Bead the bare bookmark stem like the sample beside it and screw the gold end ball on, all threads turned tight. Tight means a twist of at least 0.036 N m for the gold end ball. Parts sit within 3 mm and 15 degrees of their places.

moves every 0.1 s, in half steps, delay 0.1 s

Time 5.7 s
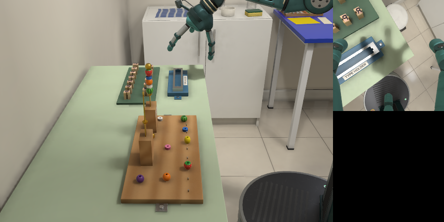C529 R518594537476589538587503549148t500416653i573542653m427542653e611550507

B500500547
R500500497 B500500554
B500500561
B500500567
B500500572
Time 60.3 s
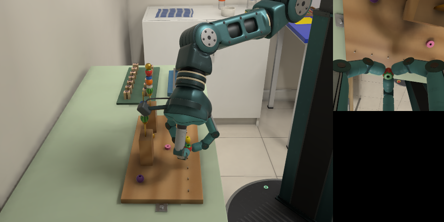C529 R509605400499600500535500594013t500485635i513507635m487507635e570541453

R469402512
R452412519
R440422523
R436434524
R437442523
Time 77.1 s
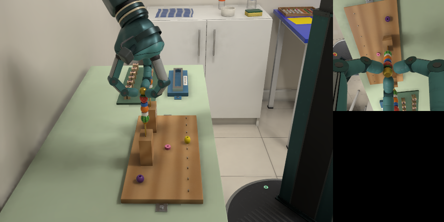C529 R485579409500600499424500565017t500483637i515508637m485509636e531505445

R500500500500526500500t500505500i496497500m504498500
R500500500500554500500t500500499i499500500m501500500
R501500502500582500500t500501499i497498498m503498498
R501502502500600500500t500503497i496498496m505497496
R502500499500608500500t500503498
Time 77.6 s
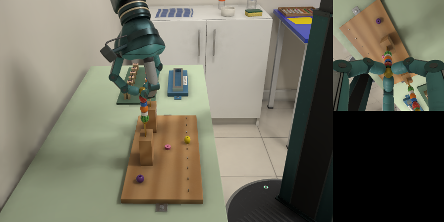C529 R485579409500600500471500596012t500486636i512507636m488507636e542521450

R502500499500610500500t500503498i496498497
R502500499500612500500i496498498
R502500499500612500500
R502500499498612501500
R502500499498580501500
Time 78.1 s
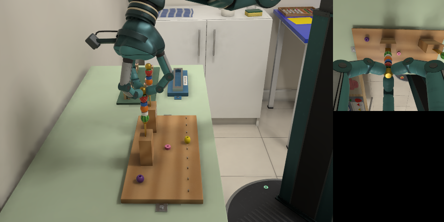C529 R485579409500600500567500574011t500486636i512507636m488507636e555533451

hold
R499500498501508502500
hold
hold
R503500500502498499500
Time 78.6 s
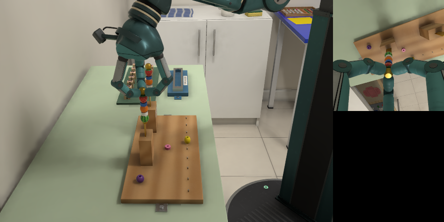C529 R485579409499600500578501563011t500486636i512507636m488507636e557534450

R503500500500496497500t500501499i498499499m502499499
R500500500499488498500t500499500i501500500m499500500
R498500501500474500500
R501500502500440500500t500498500i502501500m499501500
R501500502500406500500t500498500i502501500m498501500
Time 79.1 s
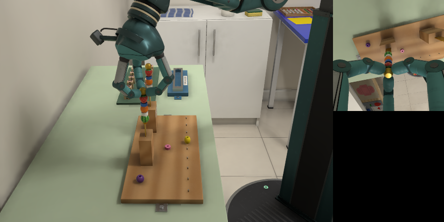C529 R486579409500600500561500579014t500484636i513508636m486508636e555533451

R498500501500390500500t500497500i502501500m498501500
R497498500500388500500i502501500
R497500500500388500500m499501500
R499500498499390498500
R499498498499406498500
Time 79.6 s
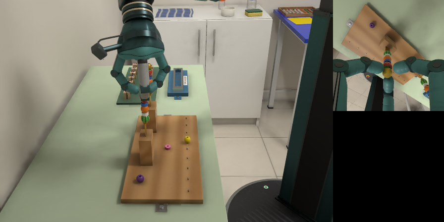C529 R486579409500600500465500593020t500482636i516509636m484509636e541520450

R499498498497422500500
R500500500500430500500
R500500500500452500500
R502500499500480500500
hold
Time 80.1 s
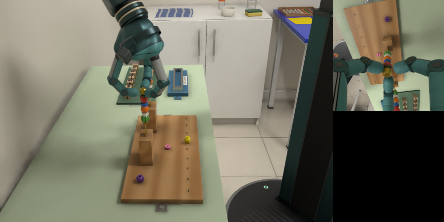C529 R485579409500600499423500564020t500482636i516509636m484509636e531504445

R501500502
hold
Rt500501500i499500500m501499500
Rt500505500i496498500m504498500
R500500500500502500500
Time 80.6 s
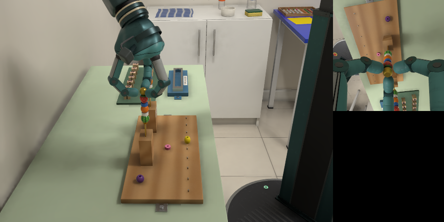C529 R486579409500600500423500564017t500483636i515509636m485508636e531505445

R500500500500508500500t500504500i496498500m504498500
R500500500500518500500t500499500i499500500m501500500
R500500500500544500500t500501499i497498498m503498498
R500502500500572500500t500502497i496498496m504497496
R500500500500592500500t500503498i496498497
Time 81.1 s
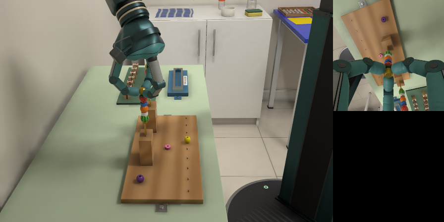C529 R485579409500600500447500585012t500486636i512507636m488507636e537515448

R503500500500604500500t500503499
R503500500500610500500
R502500499500612500500
R502500499500612500500
R502500499501612502500
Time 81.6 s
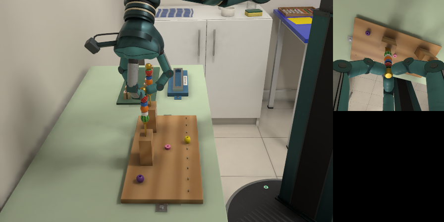C529 R486579409500600500543500590011t500486636i512507636m488507636e552531452

R500498497500596503500
R500498497498554501500
hold
hold
Rm503498498
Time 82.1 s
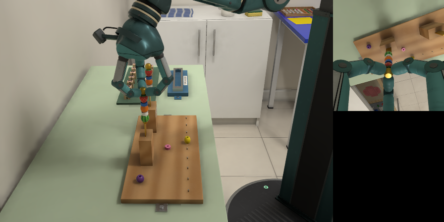C529 R486579409500600500578500563011t500486636i512507636m488507636e557534451

R500500500500496500500t500501499i499499499m501499499
R500500500500488500500t500499500i501500500m499500500
R500500500500474500500
R500500500502440499500t500498500i502501500m499501500
R501500502502406499500t500497500i502501500m498501500
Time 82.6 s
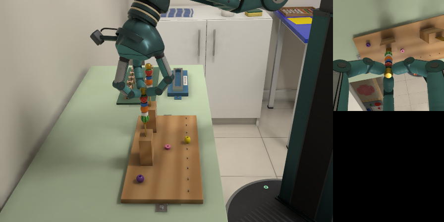C529 R486579409500600501561500579014t500485636i513508636m486508636e555533451

R498500501500390500500i502501500
R497500500498388501500t500498500
R497500500497388500500i501501500m499501500
R500500500499390498500
R500498500500406500500
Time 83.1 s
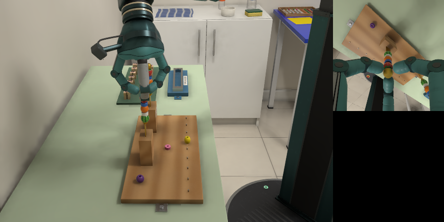C529 R486579409500600500464500593020t500482636i516509636m484509636e541520450

R499498498500422500500
R499500498500430500500
R500498500500452500500
R503500500500480500500
hold
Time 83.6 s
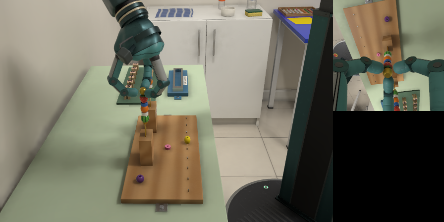C529 R485579409500600500423500564020t500482636i516509636m484509636e531505445

hold
Rt500501500i499500500m501500500
R500500500500504500500t500505500i496498500m504498500
R500500500500512500500
R498500501500526500500t500504500i496498500m504498500
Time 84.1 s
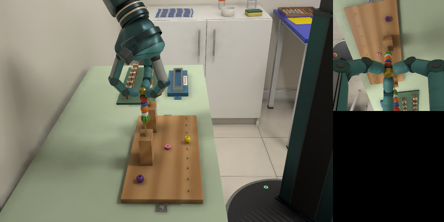C529 R486579409500600500426500567014t500486636i513508636m487508636e532507445

R498500501500552500500t500499500i499500500m501500500
R500500500500578500500t500501499i497499498m503498498
R501502502500596500500t500502498i496498497m504497497
R503500500500606500500t500503498
R502500499500612500500
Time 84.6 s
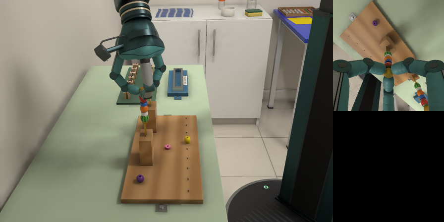C529 R485579409500600500488500599012t500486636i512507636m488507636e544524451

R502500499498614501500i496498498
R502500499498612501500
R502500499500612500500
R500500497500584500500
R500500497498538501500
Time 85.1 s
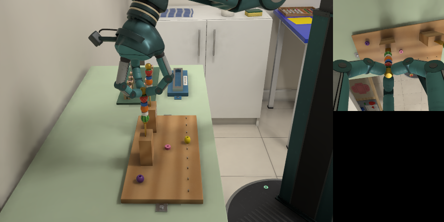C529 R485579409500600500575500566011t500486636i512507636m488507636e556533451

R502500499500510500500
hold
hold
Rt500502499
R500500500500498500500t500501500i498499499m502499499
R500500500500496500500t500499500i500500501m500500501
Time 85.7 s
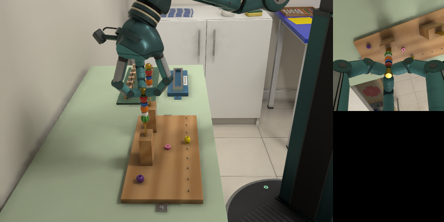C529 R486579409500600500578500563011t500486636i512507636m488507636e557534450

R500500500500488500500i501501500m499501500
R500500500500474500500t500498500i502501500m498501500
R501502502500440500500t500498499i502501499m498501499
R501502502502408499500t500497500i502501500m498501500
R498500501500392500500t500498500i502501500m498501500
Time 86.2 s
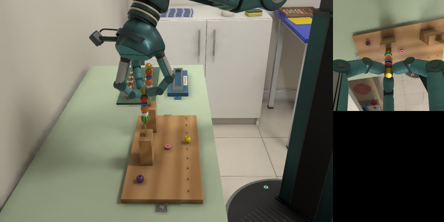C529 R486579409500600500553500585016t500484636i514508636m485508636e553532452

R497498500498386501500
R497498500500386500500
R497498500500390500500t500499501
R499498498499406498500
R499500498499424498500
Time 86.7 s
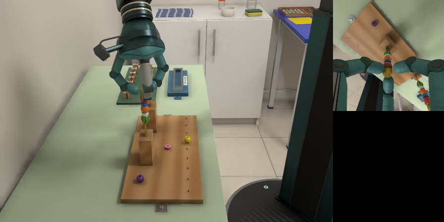C529 R486579409500600500457500590020t500482636i516509636m484509637e538517449

R499500498500432500500
R500500500500452500500
R503498500500478500500
hold
hold
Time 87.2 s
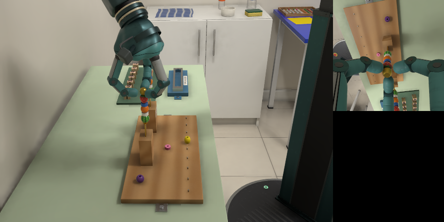C529 R486579409500600500423500564020t500481637i516509636m484509637e531505445

Rt500501500m501500500
R500502500t500505500i496498500m505497500
R500502500500504500500
R498500501500512500500t500505500i496498500m505497500
R500500500500524500500t500500499i499500500m501500500
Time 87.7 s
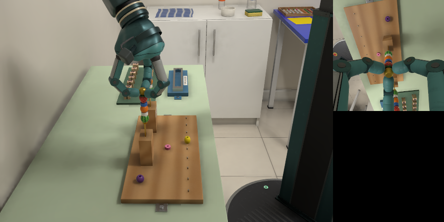C529 R486579409500600500425500566013t500485637i513508637m487507637e532506445

R500500500500554500500t500501498i497498497m503498497
R500502500500582500500t500503497i495497496m505497496
R501500502500600500500t500503498
R501500502500608500500i496498498
R502500499498612501500m504498497
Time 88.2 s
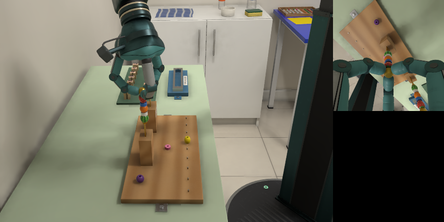C529 R485579409500600500481500598012t500486636i512507636m488507636e545525451

R502498499498612501500
R502498499500612500500
R500500497500610500500
R500500497498580501500
R502500499500536503500
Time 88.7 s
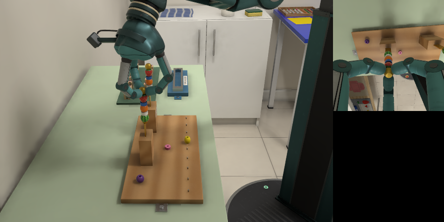C529 R485579409500600500572500569012t500486636i512507636m488507636e556534451

R500500500
hold
Rt500502499i497498498m503498498
Rt500501499i498499499m501499499
Rt500499500i501500500m499500500
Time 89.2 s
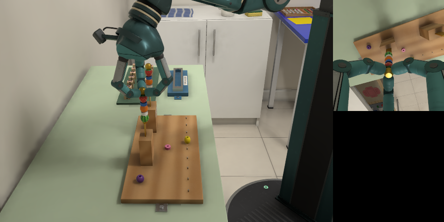C529 R485579409499600500577501563012t500486636i512507636m488507636e557534451

R500500500500492497500
R500500500500480497500t500498500i502501500m499501500
R501500502500450500500t500498500i502501500m498501500
R501500502500416500500t500497500i502501500
R500500500500394500500t500498500m498501500
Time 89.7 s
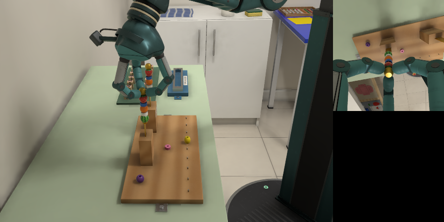C529 R486579409500600500558500582017t500483636i515508636m486508636e554532452

R498500501500388500500m498501500
R498500501500388500500
R497498500499388498500
R499498498499400498500i501500500
R499498498497418500500
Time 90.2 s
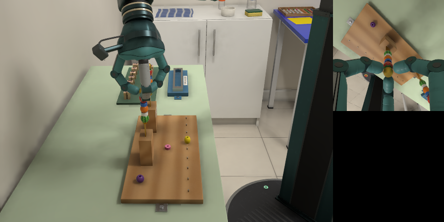C529 R485579409500600500461500592020t500482636i516509636m484509637e539517449

R500500500500430500500
R500500500500444500500
R502500499500470500500
hold
hold
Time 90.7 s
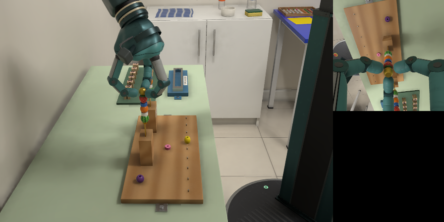C529 R486579409500600499423500564021t500481636i516509637m484509637e531504445

hold
Rt500504500i496498500m504498500
R498500501500502500500t500505500
R498500501500512500500i496497500m504497500
R500500500500526500500t500504501i495497500m505497500
R501502502500554500500t500500499i498499499m502499499
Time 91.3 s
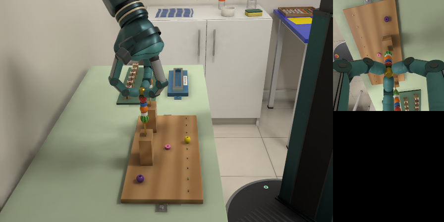C529 R485579409500600500430500571012t500486637i513507637m488507637e533508446

R501502502500582500500t500502498i496498497m504498497
R501502502500600500500t500502497i496497495m504498495
R502500499500608500500i496498496m504498496
R502500499500612500500i496498497m503498497
R502500499500612500500t500502499m503498498
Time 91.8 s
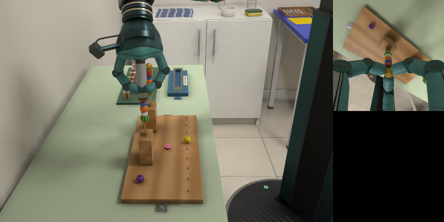C529 R485579409500600500511500599011t500486635i512507636m488507636e548528452

R502500499500614500500
R502500499500610503500
R500498497500578503500
R500500497498536501500
R500500500500508500500
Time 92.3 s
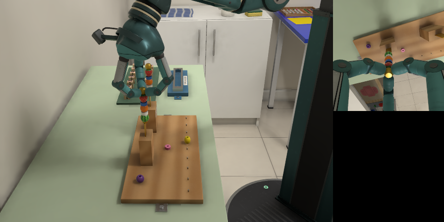C529 R486579409499600499577501563012t500486636i512507636m488507636e557534451

hold
hold
hold
Rt500501500i498498499m502499499
R500500500500498500500i499500500m501500500
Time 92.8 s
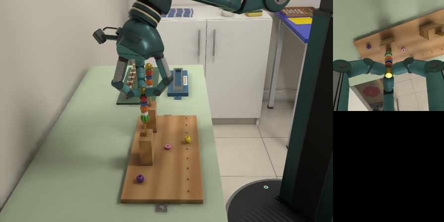C529 R486579409499600500577501563012t500486636i512507636m488507636e557534451

R500500500500488500500t500499500i501500500m499500500
R500500500502474499500t500498500i501501500m499501500
R500500500502440499500t500497499i502501499m498501499
R501500502500406500500i502501499m498501499
R498500501499390498500t500498500m498501500
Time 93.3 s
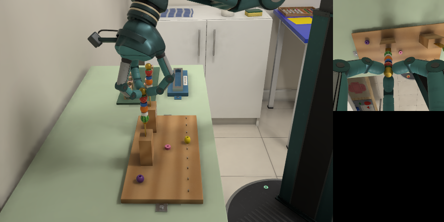C529 R486579409500600501544500590017t500483635i514508636m486508636e553532452

R497500500499388498500
R497500500500386500500t500499501i501501501m499501501
R500500500498390501500
R499498498497406500500
R499498498499424498500
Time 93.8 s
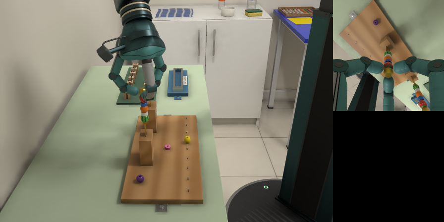C529 R486579409500600499450500587020t500481636i516509637m484509637e538517449

R500500500500434500500
R500500500500452500500
R500500500500478500500
hold
hold
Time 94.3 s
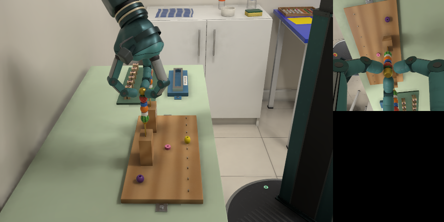C529 R485579409500600499423500564020t500481636i516509637m484509637e531504445

Rt500501500i499500500m501500500
Rt500505500i496497500m504497500
R500500500500502500500
R500500500500512500500t500505500i495497500m505497500
R500500500500526500500t500499500i499500499m501500499
R501500502500554500500t500501498i497498497m503498497
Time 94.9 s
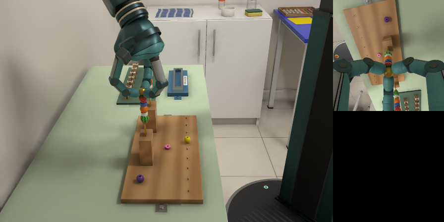C529 R485579409500600499430500571013t500485637i513507637m488507637e533509446

R501502502500582500500t500502497i495497496m504497496
R501500502500600500500t500503498i496498497
R502498499500606500500t500503499
R502500499500610500500
R502500499500612500500
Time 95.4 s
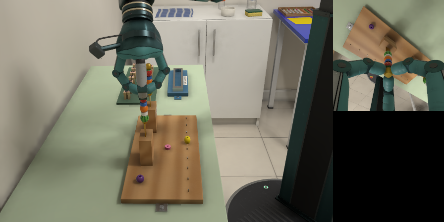C529 R485579409500600500511500599011t500486636i512507636m488507636e548528452

R502500499500614500500
R502500499500612500500
R500498497498580501500
R500498497500536503500
R500500500
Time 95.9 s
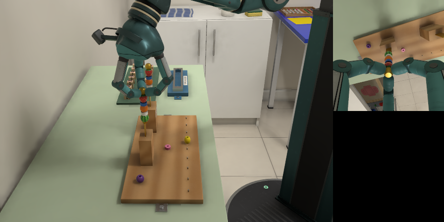C529 R486579409499600500578501563011t500486636i512507636m488507636e557534451

hold
hold
Ri497498498m503498498
R500500500500496497500t500501499i499499499m501499499
R500500500500488497500t500499500i501500500m499500500
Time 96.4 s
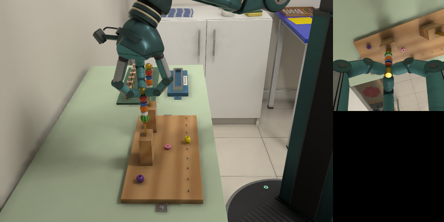C529 R486579409500600500577500564012t500486636i512507636m488507636e557534450

R500500500500474500500m499501500
R501502502500440500500t500498500i502501500m498501500
R501500502500406500500t500497500i502501500m498501500
R500500500500390500500i502501500m498501500
R497500500500388500500m498501500
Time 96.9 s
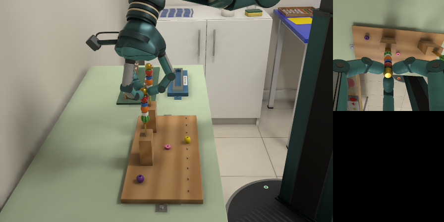C529 R486579409500600501525500597018t500482636i515509636m485508636e550530452

R497500500500388500500i501501500
R497498500499390498500
R499498498499406498500
R499498498497422500500
R500500500500432500500
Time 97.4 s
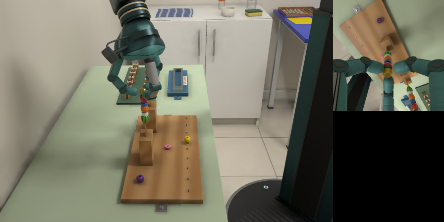C529 R485579409500600500439500579020t500482636i516509636m484509636e536513448

R500500500500452500500
R502500499500478500500
hold
R501500502
hold
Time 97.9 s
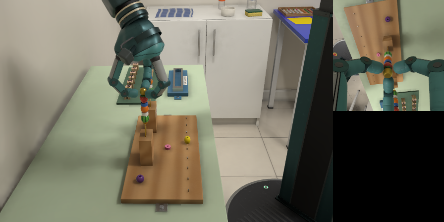C529 R486579409500600500423500564020t500482636i516509636m484509636e531504445

hold
Rt500505500i496498500m504498500
hold
R500500500500508500500t500505500i496498500m504498500
R500500500500518500500t500499500m501500500
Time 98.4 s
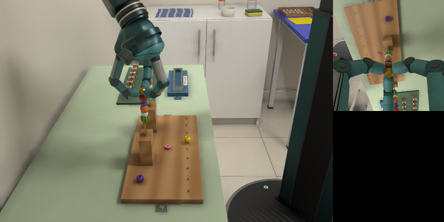C529 R485579409500600500425500566013t500486637i513508637m487508637e532505445

R500500500500540500500t500501499i497499498m502499498
R500500500500570500500t500502498i496498497m504497497
R500500500500590500500t500503498
R503500500500602500500t500503498
R503500500500610500500
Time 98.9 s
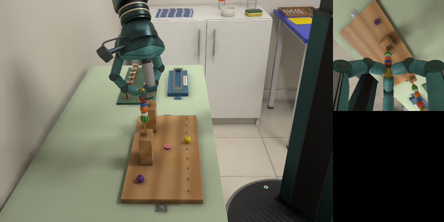C529 R485579409500600500480500598012t500486636i512507636m488507636e543523451

R502500499498612501500
R502500499498612501500
R502500499500612500500
R500498497500598500500
R498498497498558501500
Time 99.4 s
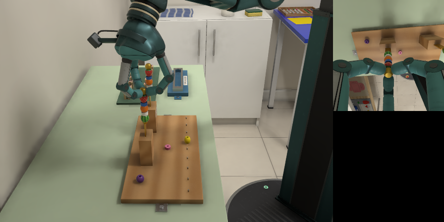C529 R486579409500600500572500570012t500486636i512507636m488507636e556533451

R499500498
hold
hold
Rt500502499i498498498m502498498
R501500502502496499500t500501500i499500500m501500500
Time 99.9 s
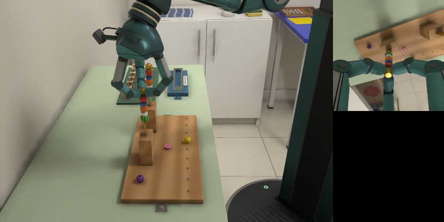C529 R485579409499600499577501563012t500486636i512507636m488507636e557534451

R501500502502488499500t500499500i501500500m499500500
R500500500500474500500t500498500i501501500m499501500
R500500500500440500500t500498500i502501500m498501500
R500500500500408500500t500497500i502501500m498501500
R500500500500392500500i502501500m498501500
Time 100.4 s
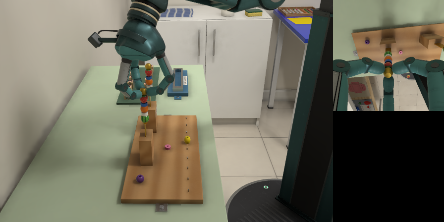C529 R486579409500600500545500589017t500483636i514508636m486508636e553532452

R498500501500388500500
R497500500500386500500i501501500m499501500
R497498500499390498500
R499498498499406498500
R499498498498426501500
